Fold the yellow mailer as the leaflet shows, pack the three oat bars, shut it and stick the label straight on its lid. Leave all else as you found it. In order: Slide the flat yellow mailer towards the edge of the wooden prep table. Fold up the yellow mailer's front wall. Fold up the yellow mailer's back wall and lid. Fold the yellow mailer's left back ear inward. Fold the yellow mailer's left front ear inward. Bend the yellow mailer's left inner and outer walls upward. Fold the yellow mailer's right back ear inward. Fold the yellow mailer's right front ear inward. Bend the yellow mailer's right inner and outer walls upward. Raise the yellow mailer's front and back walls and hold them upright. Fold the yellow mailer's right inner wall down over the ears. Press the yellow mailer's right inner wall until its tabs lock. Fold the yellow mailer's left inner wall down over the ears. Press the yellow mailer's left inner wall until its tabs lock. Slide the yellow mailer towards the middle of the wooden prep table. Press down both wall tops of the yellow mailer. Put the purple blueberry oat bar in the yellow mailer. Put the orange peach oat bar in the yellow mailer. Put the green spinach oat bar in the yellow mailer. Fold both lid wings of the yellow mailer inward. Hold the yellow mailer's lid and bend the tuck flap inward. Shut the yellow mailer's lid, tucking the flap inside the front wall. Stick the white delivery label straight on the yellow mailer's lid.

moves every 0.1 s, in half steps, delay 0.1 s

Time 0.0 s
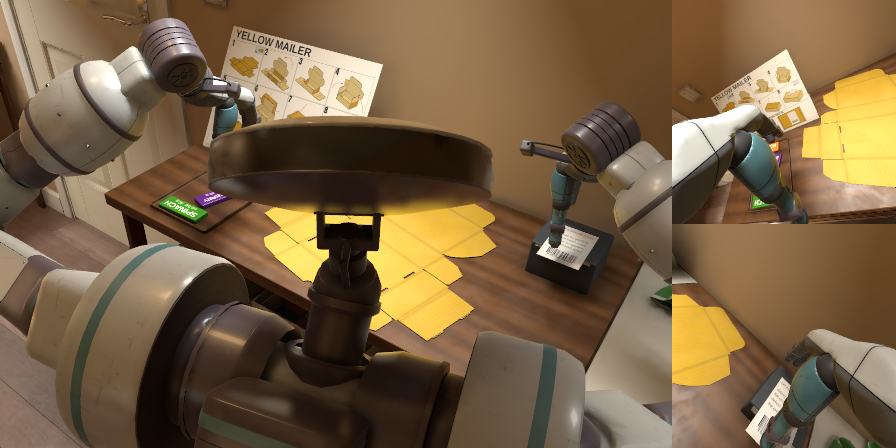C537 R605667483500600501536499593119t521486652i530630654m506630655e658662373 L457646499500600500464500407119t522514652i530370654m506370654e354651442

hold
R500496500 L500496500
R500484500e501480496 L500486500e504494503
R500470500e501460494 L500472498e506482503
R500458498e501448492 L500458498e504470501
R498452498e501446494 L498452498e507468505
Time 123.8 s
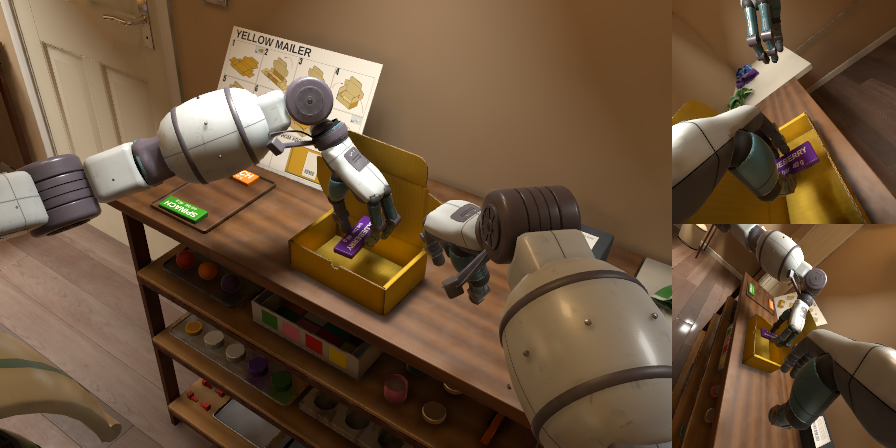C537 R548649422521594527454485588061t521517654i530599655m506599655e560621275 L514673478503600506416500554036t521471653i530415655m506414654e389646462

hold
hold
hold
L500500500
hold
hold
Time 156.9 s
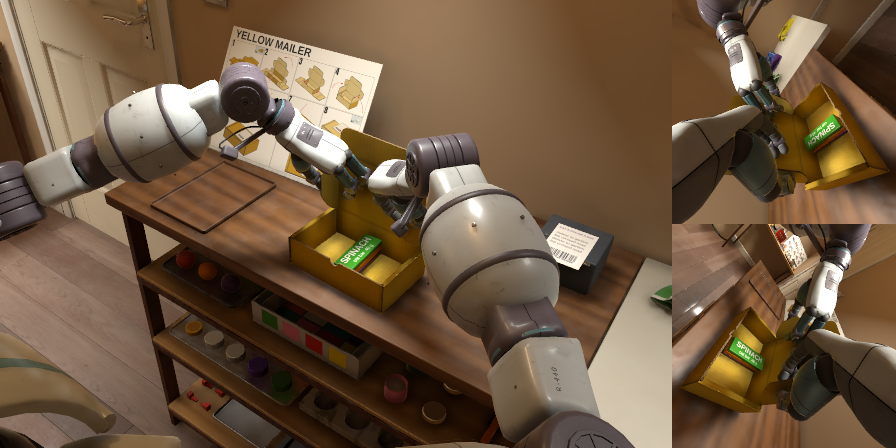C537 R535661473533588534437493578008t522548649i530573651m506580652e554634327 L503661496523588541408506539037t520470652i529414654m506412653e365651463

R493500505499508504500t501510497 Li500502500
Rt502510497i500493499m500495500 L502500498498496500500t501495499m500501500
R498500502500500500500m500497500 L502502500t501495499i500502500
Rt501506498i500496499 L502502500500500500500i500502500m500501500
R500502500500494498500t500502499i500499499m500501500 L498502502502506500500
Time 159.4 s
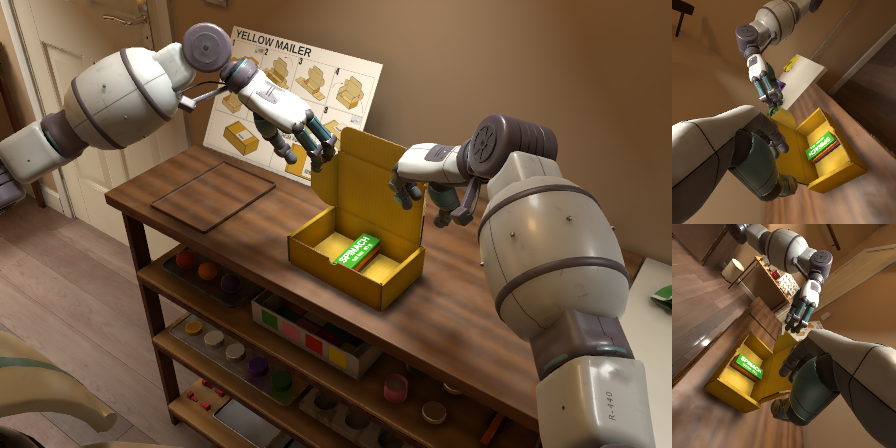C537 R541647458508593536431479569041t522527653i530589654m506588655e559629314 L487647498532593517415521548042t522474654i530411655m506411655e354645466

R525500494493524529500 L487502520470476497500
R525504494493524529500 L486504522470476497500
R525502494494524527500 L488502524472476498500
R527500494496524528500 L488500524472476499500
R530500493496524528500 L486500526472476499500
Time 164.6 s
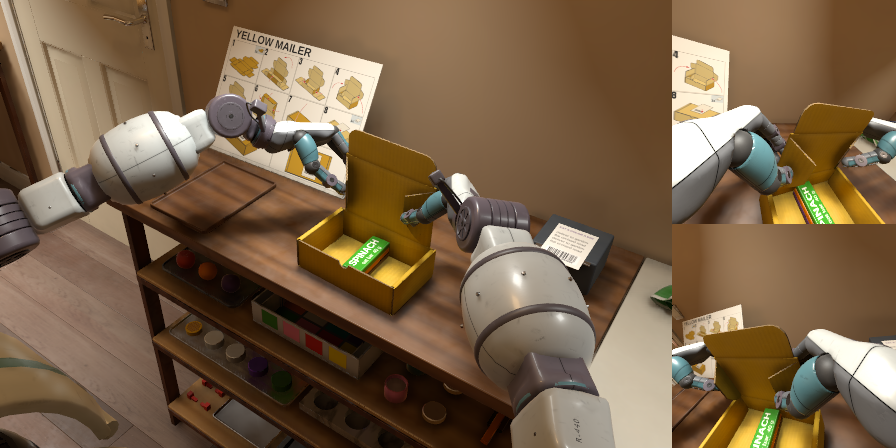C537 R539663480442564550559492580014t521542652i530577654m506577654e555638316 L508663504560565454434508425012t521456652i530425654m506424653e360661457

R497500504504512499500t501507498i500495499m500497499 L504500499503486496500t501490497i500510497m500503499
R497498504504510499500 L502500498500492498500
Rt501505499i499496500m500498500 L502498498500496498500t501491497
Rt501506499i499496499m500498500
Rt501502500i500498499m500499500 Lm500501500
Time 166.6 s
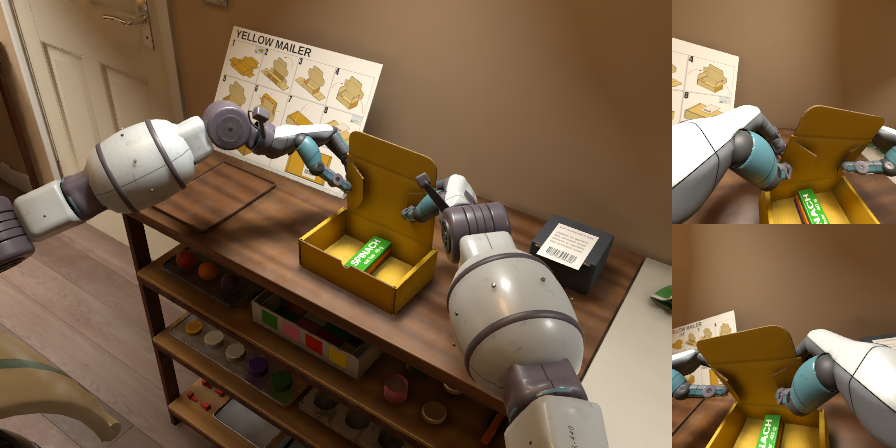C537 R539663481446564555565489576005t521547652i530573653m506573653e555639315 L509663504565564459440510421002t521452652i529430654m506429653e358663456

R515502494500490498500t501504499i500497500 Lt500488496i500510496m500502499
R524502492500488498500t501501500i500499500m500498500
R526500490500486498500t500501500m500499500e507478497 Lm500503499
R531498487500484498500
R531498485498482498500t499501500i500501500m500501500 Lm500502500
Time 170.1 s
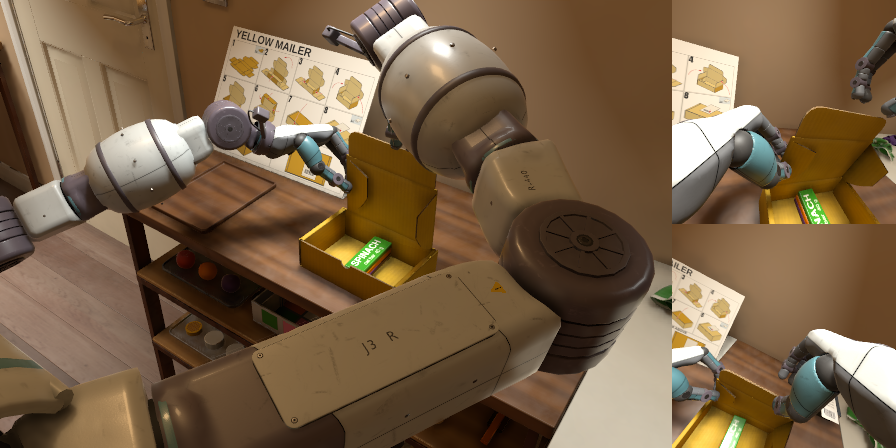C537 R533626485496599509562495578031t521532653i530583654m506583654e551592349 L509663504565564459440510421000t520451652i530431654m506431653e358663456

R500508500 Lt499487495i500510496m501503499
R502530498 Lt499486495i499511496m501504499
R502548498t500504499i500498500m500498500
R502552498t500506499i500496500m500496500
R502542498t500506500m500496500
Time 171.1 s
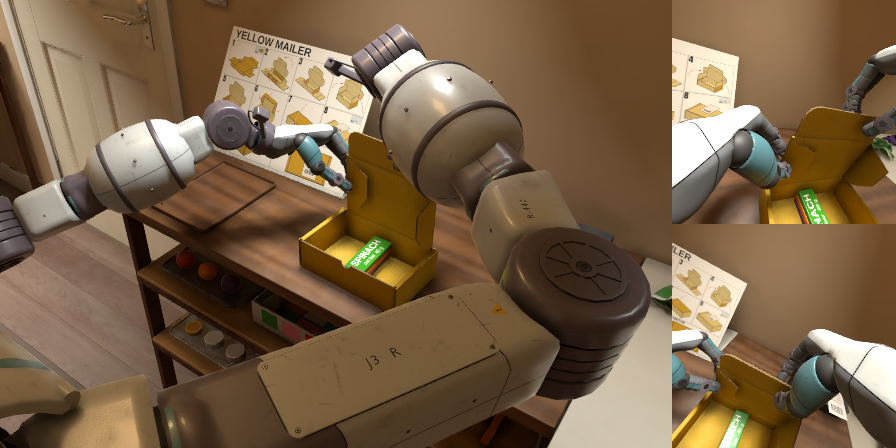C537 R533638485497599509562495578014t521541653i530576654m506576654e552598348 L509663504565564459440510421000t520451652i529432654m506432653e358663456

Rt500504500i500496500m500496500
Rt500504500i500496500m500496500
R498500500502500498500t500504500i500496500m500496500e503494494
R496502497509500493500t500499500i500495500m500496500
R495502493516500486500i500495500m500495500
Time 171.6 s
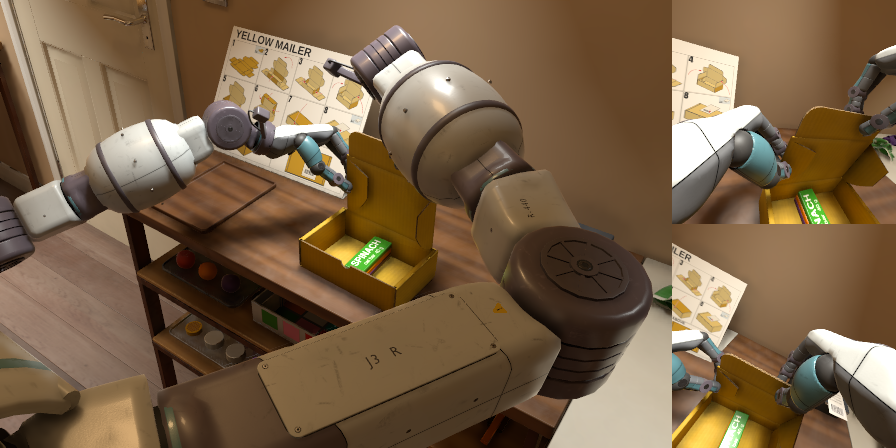C537 R533638485499599512562491578004t521545653i530570655m506569654e553598347 L509663504565564459440510421000t520451652i529431654m506432653e358663456

R492504489523500481500i500495500m500495500
R492504487530500478500t500503500i500499500m500501500
R490506488532500477500t501509498i500497498m500500499 Lt498488495i500509496m500503498
R490508488530500477500t501515496i499493497m500498498e511528469 Li500509497
R490508488530500477500t502518493i499489495m500495497e508530473 Lt498491497i500507498m500502499
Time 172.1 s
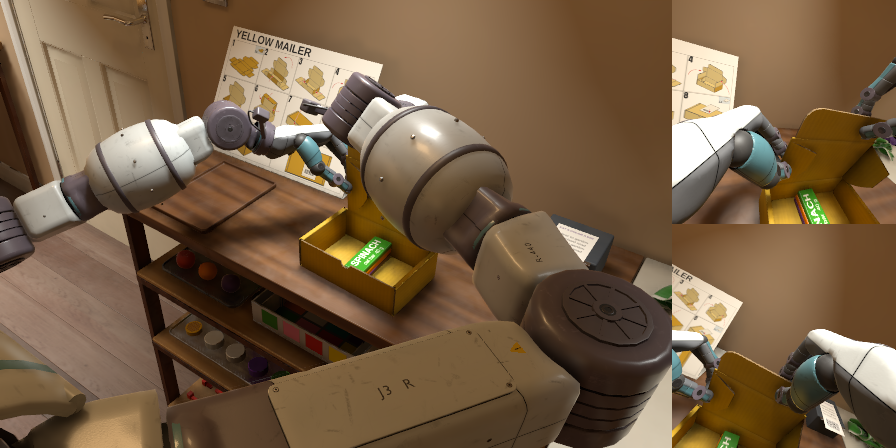C537 R532638483518591537557460572000t521547653i530567654m506568654e556605338 L509663503565564459440510421000t520451652i530432654m506432653e358664456

R490510488530500477500t502516494i499488495e506538475 Li500506498
R490510488530498477500t502516495i500487495m500494498e501544480
R490512488530498477500e502544478
R490516488530500475500e499550482
R490520488532500475500m501494497e496554485
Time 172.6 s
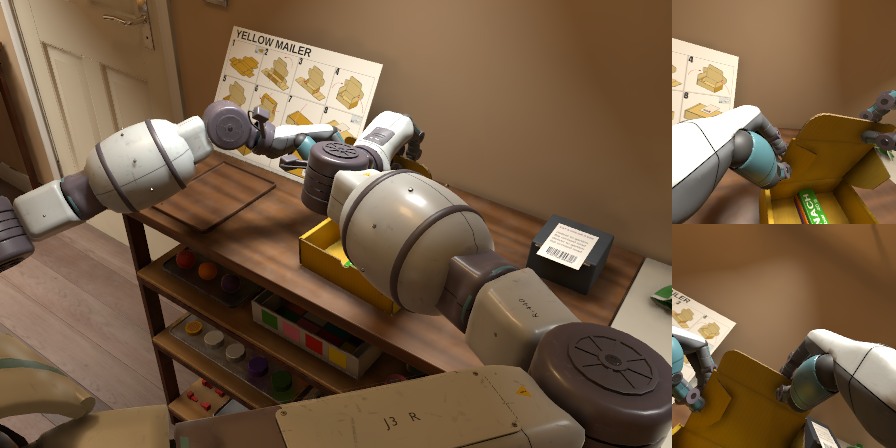C537 R530639480536572559545431557000t522549653i531568655m505567654e557615332 L509663504565564459440510421000t519452652i530432654m506431653e358663456

R490522488532500477500e494554487 Lt499490497
R491526491530500477500e491554491
R493532493530500475500e487556494
R493538493530500475500e484556497
R495544493530500477500t501514495i498485494e484556501
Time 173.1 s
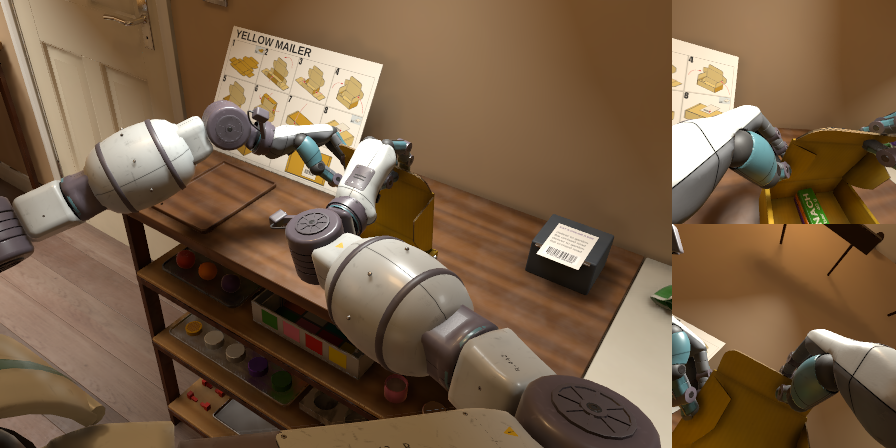C537 R527642477549543576527410534000t522550652i531569655m506568654e555628330 L509663503565564459440511421000t519451653i530432654m506431653e358663456

R496548497528500478500e483554505
R500552502526500480500t502515494i499487495m500494497e480548511 Lt500490496i500508497m500504498
R505550505523500481500 Lt500489496i500510497m500506498
R507550507519500485500 Lt500487495i499512496
R507546509516502486500 Lt500486495
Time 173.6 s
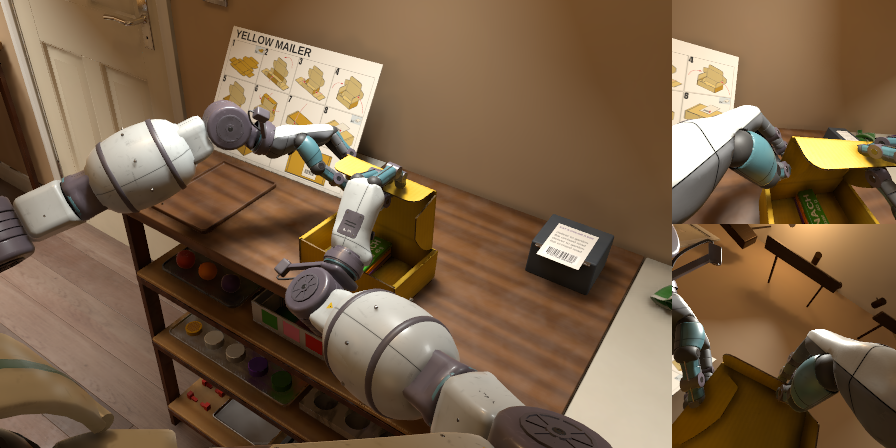C537 R527650477554514583509401511000t521549653i530568655m506569654e550640332 L509663504565564460440511420000t520450652i530431655m506431654e358663456

R507538509511502492500 Lm500506497
R507534509505500497500 Li500512495
Li500513495
R505522507493500503500
R505516507489500506500
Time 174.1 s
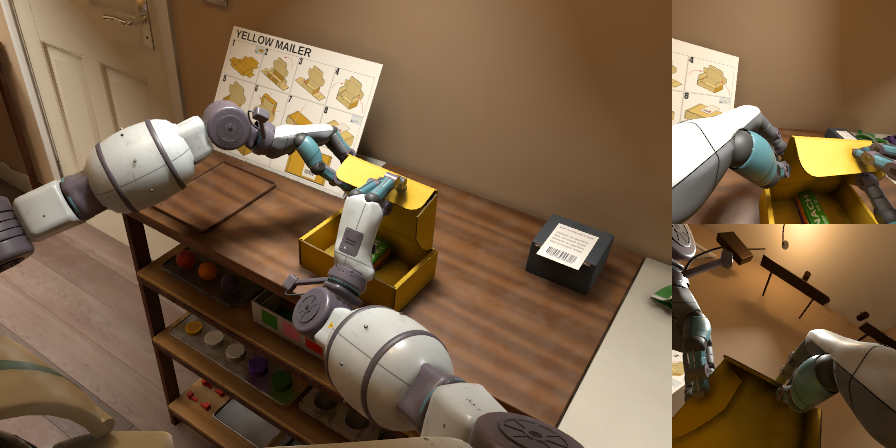C537 R527652477555504584503400503001t521549652i530570655m506572655e548643334 L509663504565564460440511420000t519450652i530431655m506431653e358663456

R505508507484500512500t501510497i499491497m500493498e509484493
R505498505477500519500t500502500i500498500m500499500e516474488
R503490505470500523500t500499500i500501500m500501500
R503482505468500523500m500501500
R503476505470500522500t500501499i500498499m500499499
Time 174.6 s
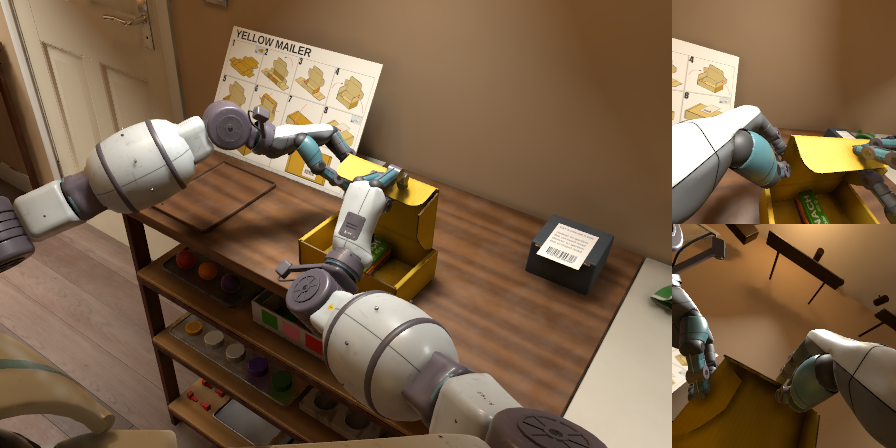C537 R527650477553528580517404522004t521548653i530572656m506573655e552637330 L509663504565564459440510420000t520450652i530431655m506432653e358663456

R502476502472500522500i500499500e515458494
R500476500474500520500t500498500i500502500m500503500e515456496
R498474498477500519500t500492500i500507499m500507500e514458498
R495472493477500519500t500496500i500504499m500503500 L504502499502502500500t500491497i500507497m500502499
R486464484479500517500t501494501i500505499m500503500 L509502497502506500500t500498500i500501500m500501500
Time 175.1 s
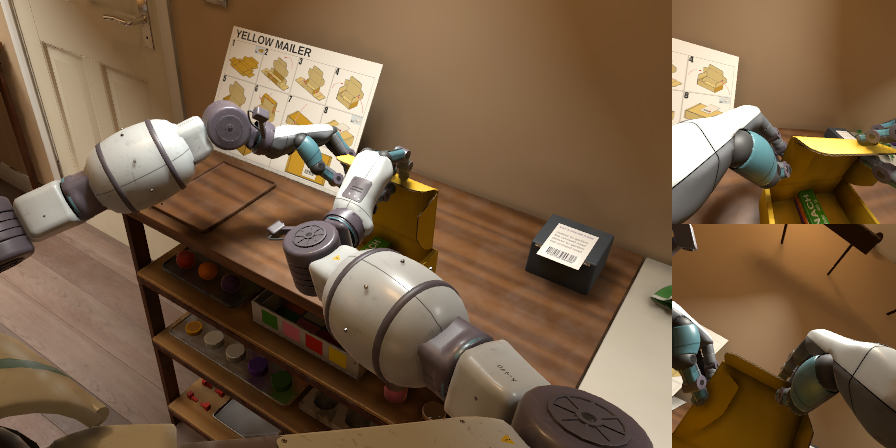C537 R526644476545554571534416542013t521543652i530576655m506578655e556627329 L509663504565564459440511421000t520451652i530431654m506432653e358663456

R480460474479500517500t501493501i500505500m500504500 L513502496502510498500t500501500i500499500m500499500
R478460472479500519500t500490501i500507500m500508500e511454494 L515502496504512499500i500499500
R483458479479498519500t500488500i500509500m500510500e511448498 L512502498504514499500t500499499i500501499
R491460492478498523500t500488500i500510500m500511500 L506502503502518500500i500501500
R499468506475498526500t500488500i500511500m500511500 L494504511502522502500t500501499i500499499m500497499
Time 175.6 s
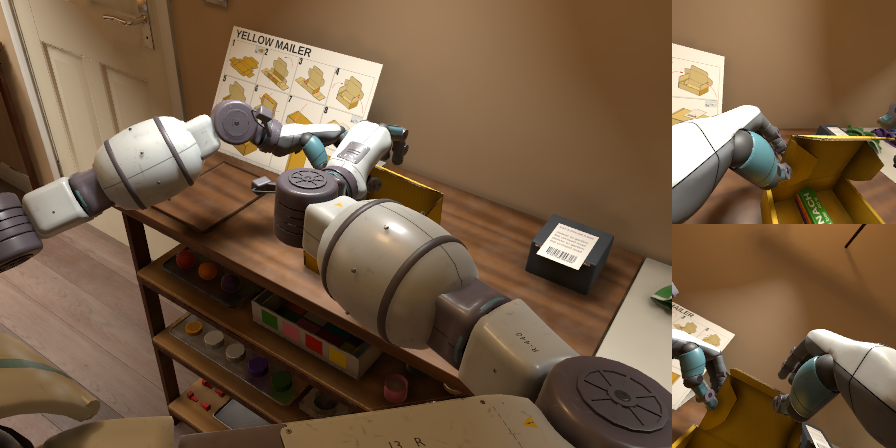C537 R521635470533573559547433557037t521530653i530587655m506588655e558615328 L512663503560565453431513429004t520453653i530428655m506430653e363662457

R507466519477498531500t500488500i500511500m500511500 L482498523501524504500t500507500i500495499m500492500
R510470524477496531500t500488500i500511500m500511500e502454512 L470492534501520504500t500504500i499499499m500496501
R512470524477496531500t500488500i500511500m500511500e499454516 L463478539t501506500i499496500m500495501
R512470524477496531500t500489500i500511500m500511500e497460520 L460472534498498500500t501507500i500494500m500494501
R512476524477496531500t500489500i500511500m500511500e494468523 L458482524494490499500t501508501i500493501m500492501
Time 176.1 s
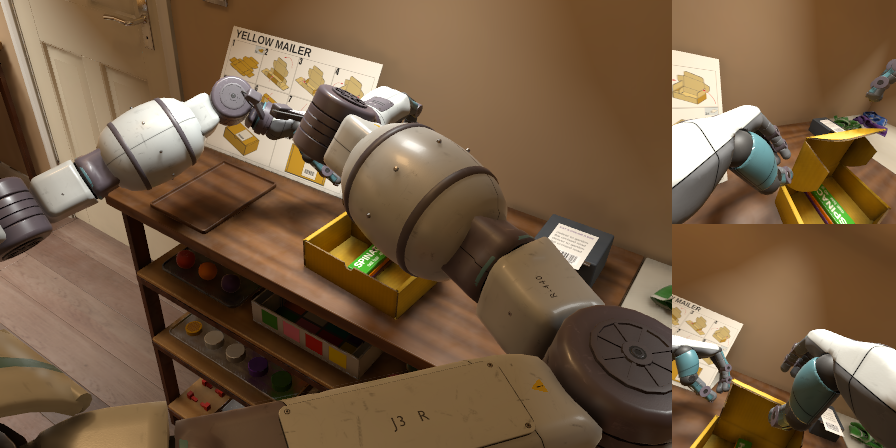C537 R523627476508590542560462570072t521512654i530604655m505606655e558604333 L504659510553566447422512438017t520460652i529423654m505423654e364656460

R514484529479498531500t500501500i500498500m500499500e491476529 L454508507490486500500m500495501
R512498536478498533500t500503500i500496500e486484538 L449538488486482500500i500498500
R515512545476496533500 L442564472484480499500
R514524551477496531500 L435578463480478497500e405544460
R516534553479498529500 L443574466482482497500
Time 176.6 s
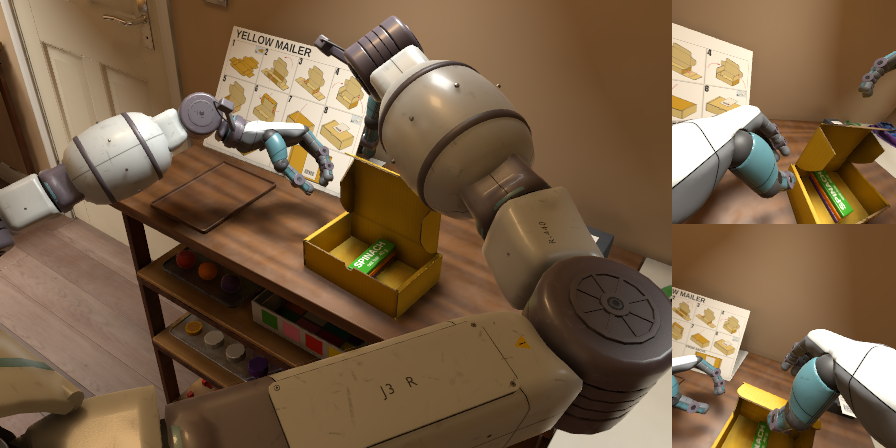C537 R525628485479595522564496577072t521512654i530604655m505605655e554601344 L490670507562559448434504425028t521466653i530418654m505418655e344664454

R519536556479498529500 L465546478488490498500
R523536558479498529500 L487518492
R525534561479498531500
R520528552482498525500 L502502500500500502500
R510514528490498513500
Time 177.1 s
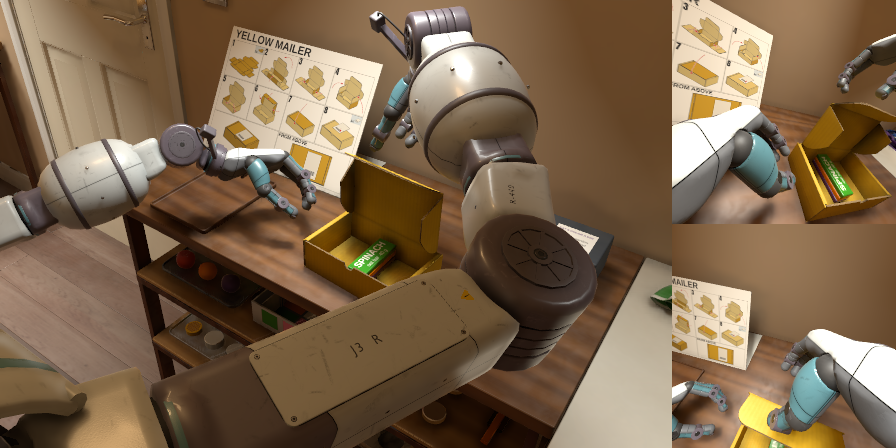C537 R529636499453588502558529576072t521512654i530604655m505605655e543603364 L485676504565556448438500422028t521466653i530418654m505418655e338667451

R503502507
R503496496502502498500
hold
hold
hold
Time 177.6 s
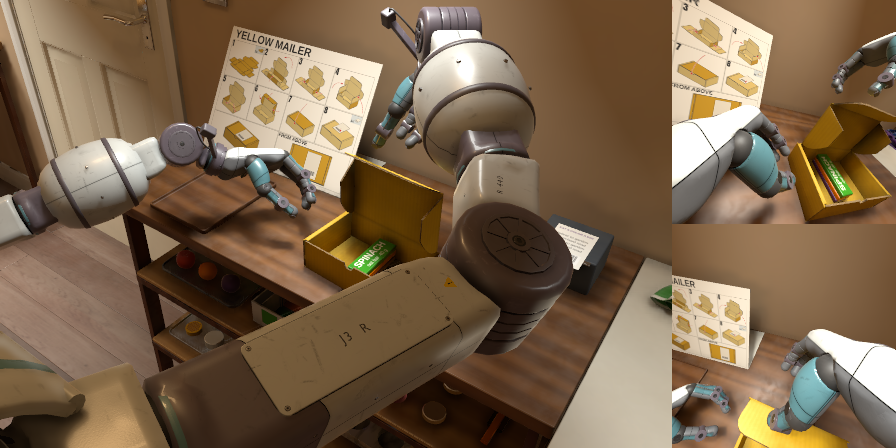C537 R530636500452587502557530576072t521512654i530604655m505605655e542603365 L485676504564557449438500422028t521466653i530418654m505418655e338667451

hold
R502500498
R502500498 L500500500
hold
hold
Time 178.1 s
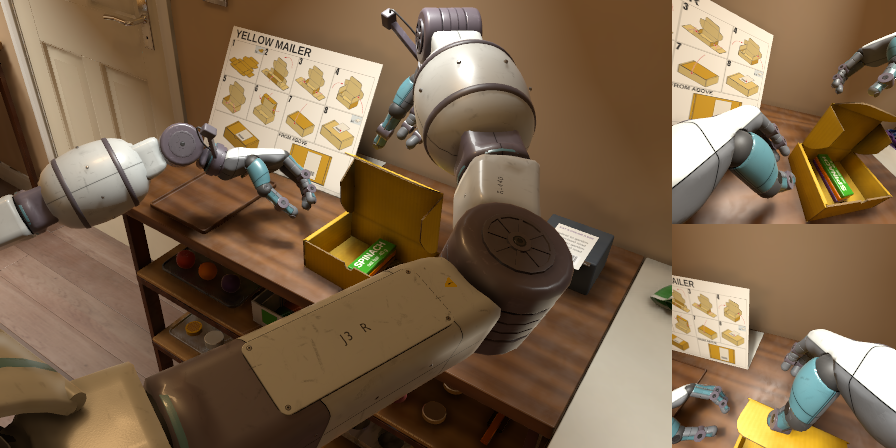C537 R530637500452588502558530576072t521512654i530604655m505605655e542604365 L485676504564556448438500422028t521466653i530418654m505418655e338667451

Lt501501500i500497500
Lt500515502i500480500m500490500
Lt499541500i500452494m500468499
Lt499561488i500437483m500442489
Lt498558480i500447479m500439481
Lt499539479m500454478
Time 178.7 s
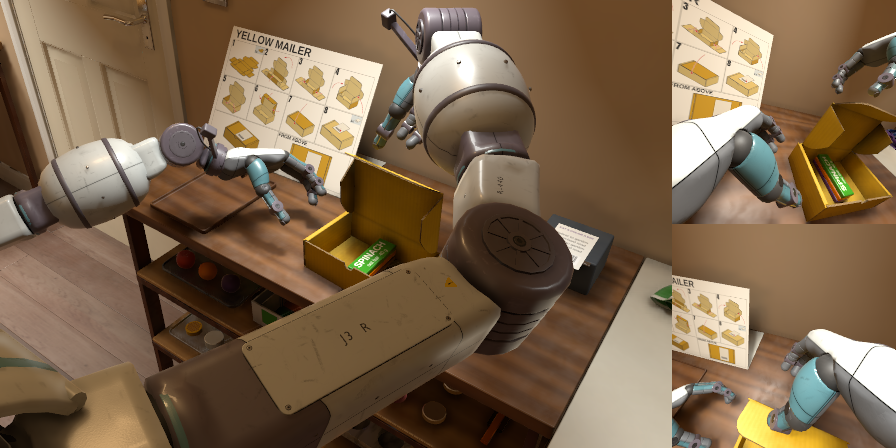C537 R530637500452588502558530576072t521512654i530604655m505605655e542604365 L485676504564556448438500422119t520514651i530363645m505374650e338667451

Lt501521484i500485489
Lm501490493
hold
Lt501501498
R500500498500500498500 L509508491498500500500
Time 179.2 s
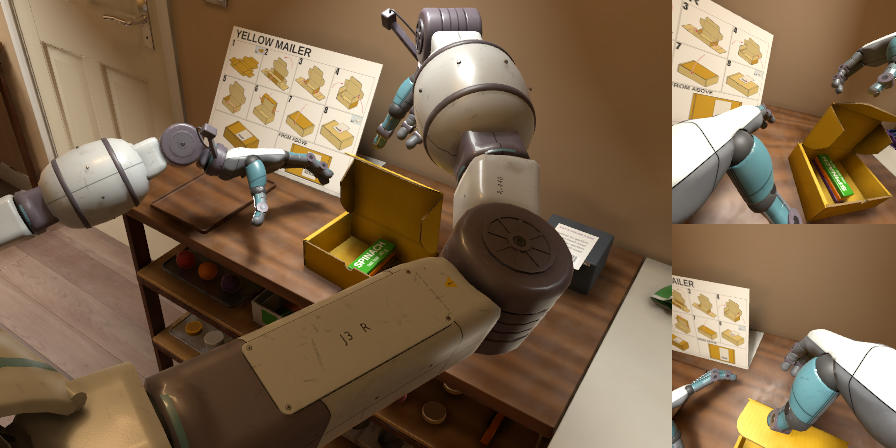C537 R530637500452588502558530576072t521512654i530604655m505605655e542604365 L485676504564556448438500422119t521545630i530340630m506339632e338667451

R501502496503500496500e508494491 L533532469494502499500
R501502496505500495500 L555548450490502500500
R501502494505500495500 L557546448
R499502494505500495500 L549534457496500499500
R497500493505500495500 L540528464498500500500
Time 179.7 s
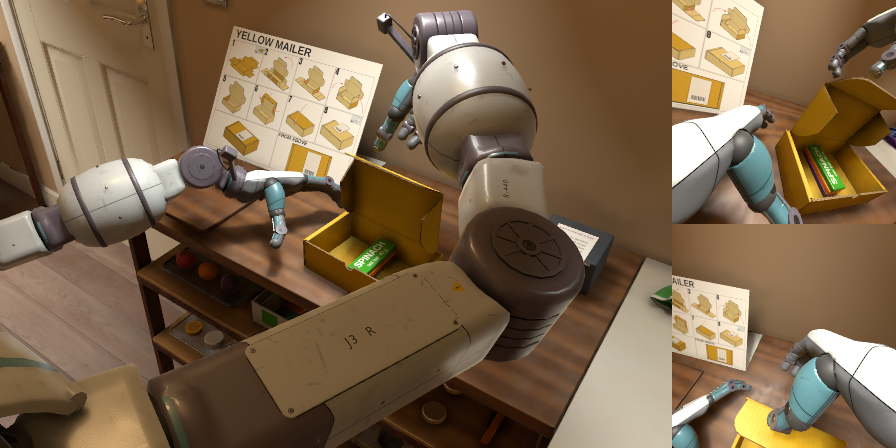C537 R530637499456590505559525577072t521512654i530604655m505605655e544603362 L497685493564553445437495423119t521544630i530340630m506339632e346673448

R497500495505500493500t500499500i500501500 L531520473t500497502i500503503m500504503
R499500496505502493500 L521512483t500493506i500506507m500507507
R499502496505502495500 L511506494t500491509i500509509m500510509
R499502494505500495500 L504502501t500489510i500511510m500511510
R499502494505500495500 L502500502t500491508i500512509m500511509
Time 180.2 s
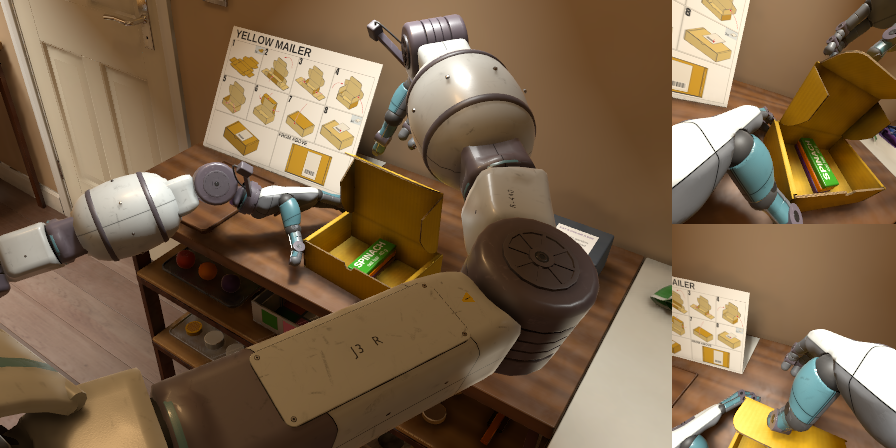C537 R530638498461592510561517578073t521511654i530605655m505605655e546604358 L502689489564553445437495423119t521536638i530349639m506349641e349675447

R501500494505500495500 L504500503t500501499i500512508m500511508
R499500496505500495500 L504500503t500506493i500501500m500511507
R499502496505500493500 Lm500511507
R499502494505500493500m500501500 L502502502t500498501i500502501m500499499
R499502494505500495500 L504500503t500492507i500507504m500499498
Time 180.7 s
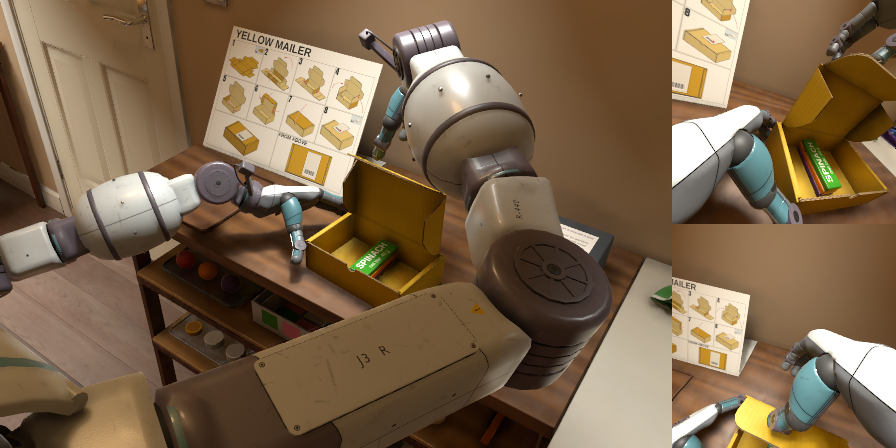C537 R530638497467593514562510578073t521511654i530605655m505605655e548605355 L503689490564553445437495423119t521539634i530355643m506363651e350675447

R499502496505500495500 L504500503t500487509i500510505m499499497
R501502496505502495500 Lt500491505
R499502494507502495500 L502500502t500492504i500507503m500504501
R497504493507500493500 L502500502t500493503i500506503m500505502
Lt500493503i500506503m500505503
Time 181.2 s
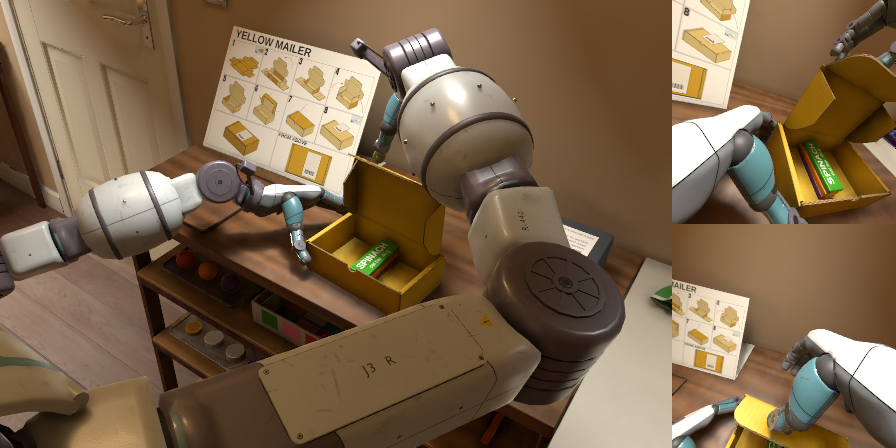C537 R530638495472594520563502578074t521511654i530605655m505606655e550606351 L503689491564553445437495423119t521524645i530366649m506364649e351674447

Lt500494502i500506503m500505503
R500502500 Lt501494502i500507504
R498500500500500498500 L502498500t501494502i500509504m500505502
R497500495503500496500 L504496499t500494502i500510504m500505502
R490506488507500493500i500499500m500499500 L504494499
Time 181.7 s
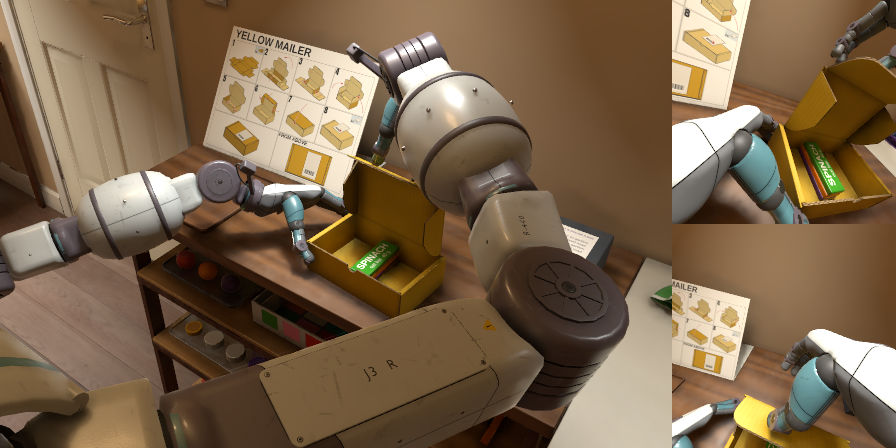C537 R529638495474594521563500578074t521511654i530605655m505606655e550606350 L503688491564553445437495422119t521520647i530365650m506368652e351675447

R481514477510500487500t500504500i500497500m500498499
R475520468512498488500t501507500i500495500m500497499
R469520465509498491500t500500499i500501500m500500499
R469524465505500495500t500496500m500501500e513512468
R471528465503500496500t499494500
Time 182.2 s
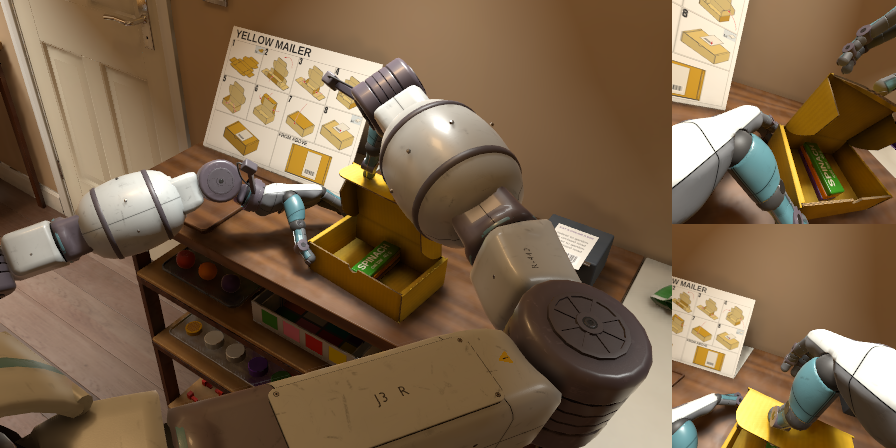C537 R523643487482594528562488578069t522514653i530604655m505604654e554610342 L504688491564553445437495422119t521520647i530365651m506368653e351674447

R473530467t499497500i500499500m500499501
R476528472
R480526476498500502500t499503500i500497500m500497500 Lt502494502i499511504
R483526479495500505500t499502500i500499500m500499500
R485526479495500507500t500506500i500497500m500498500
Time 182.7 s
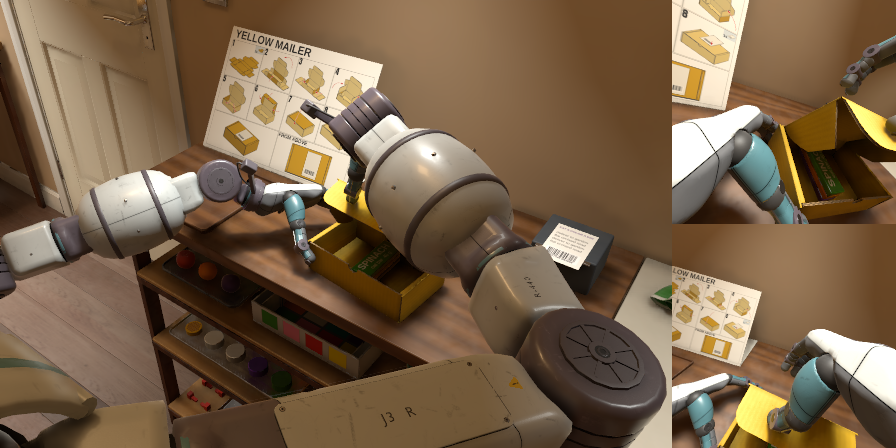C537 R517650480481594527562490578067t522514653i530602655m506602655e555614338 L504688491564553445437495422119t521520647i530364651m506367653e351674447

R485524481493498507500t500510499i500494499m500497499
R485528481493498505500t500511499i500493499m500496499e501504494
R484532483495500505500t500513499i500491499m500494499e501506492 Li500511503
R484536483t500508500m500494500
R484538483502500498500t500508499i500493500m500494500
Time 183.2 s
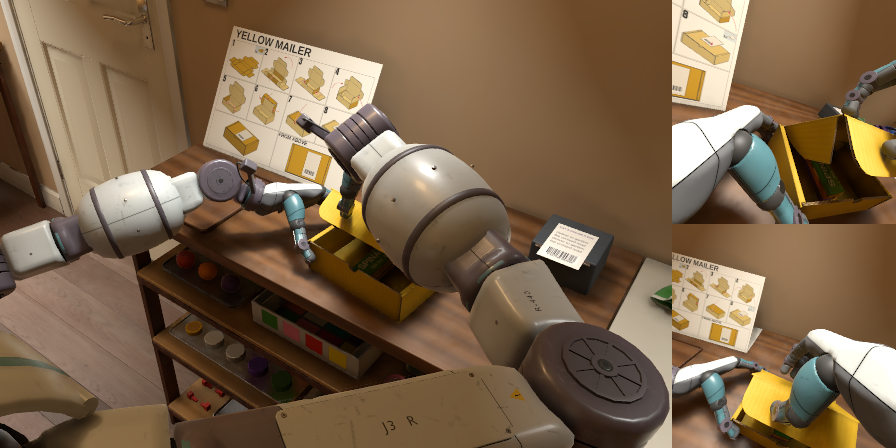C537 R513657475476594523562496578046t522528652i530592654m506596654e556616335 L504688491564553445437495423119t521520647i529365650m506367653e351674447

R486536484508500491500t499492501i500503501m500499501
R488532486515500482500t499489501 Li500511504
R490526488522500475500t498490501i500503500m500500501
R493522493527500472500t498495501m500499500e499532480
R496516497524500476500t499501500i500496500m500496500
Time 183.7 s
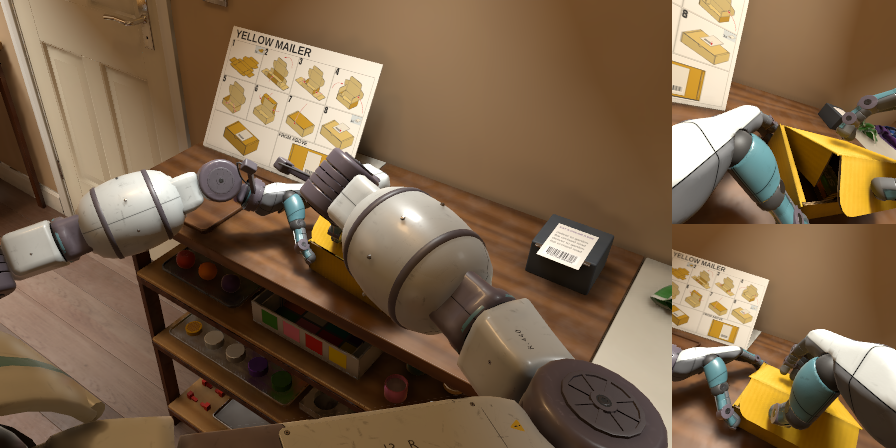C537 R511664472492593537560475576055t522518654i530593654m506594655e556624330 L504688491564553445437496422119t522520647i530365650m506367653e351674447

R500512502520498479500t500506499i500499500m500499499
R503508505515498482500t500511499i500498500m500499499
R505506507510500485500
R505502509510500487500 L498498500500500500500
R504502511510500487500
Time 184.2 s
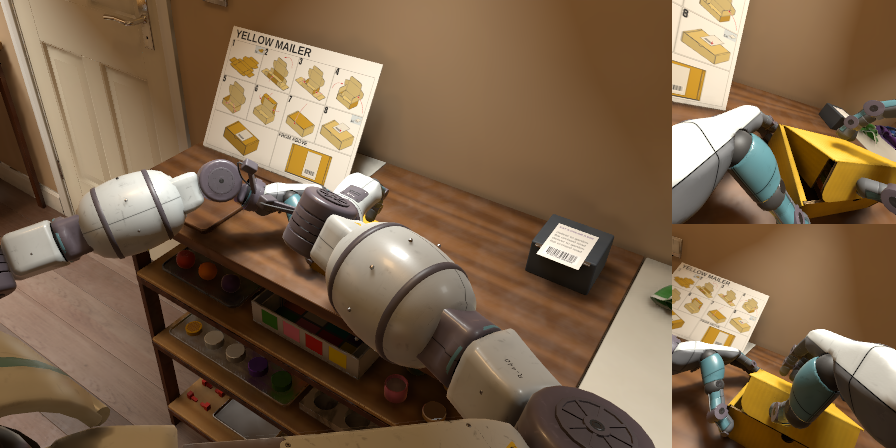C537 R511666473504588547555459573048t523523653i530591654m506592654e555628329 L504688491564553445437495422119t523520648i529364650m506367653e351674447

R505502509508500489500 Lt499495501i501511504
hold
hold
Lt498496501
hold
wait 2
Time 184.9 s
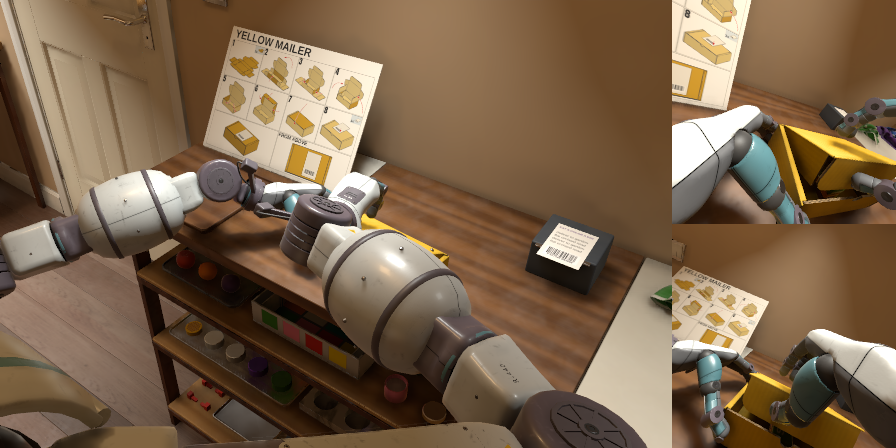C537 R512666474509586550552453571047t522524653i530591654m506592654e554630329 L504688491565553445438495422119t522520648i529363650m506367653e351674447

hold
hold
Lt497496501i501513504
hold
hold
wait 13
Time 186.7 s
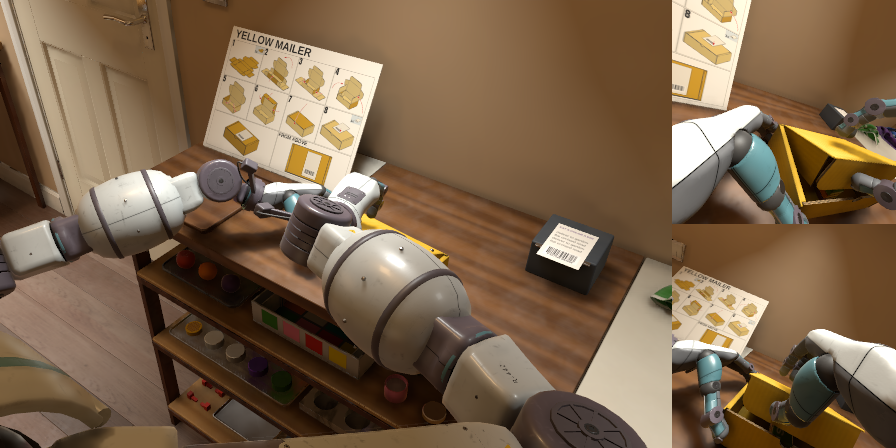C537 R512666474509586550552453571047t522524653i530591654m506592654e554630329 L504688491565553445438495422119t521520648i529365650m506367653e351674447

R504504503
R502508500503502496500
R500512500505502495500
R498514500505500493500e498510500
R498514500507500493500e496512499
R498512498507502493500e496512497
